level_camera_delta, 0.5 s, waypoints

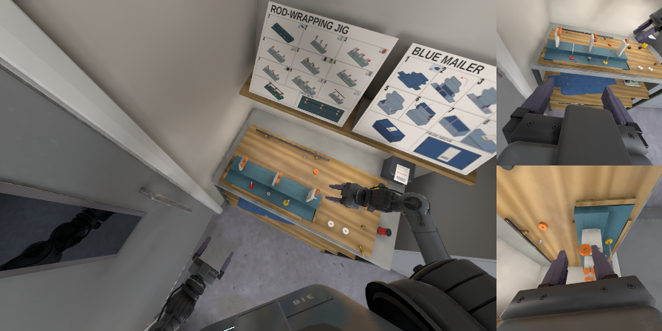R 375 793 176, -45 83 32, -38 14 -92, 46. L -111 756 -49, 47 42 78, 86 0 -51, 94. Base. Camera 956, 0 93 36, 100 0 0

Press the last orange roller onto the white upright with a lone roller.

R500510550519477443501 L501499500 B500500500
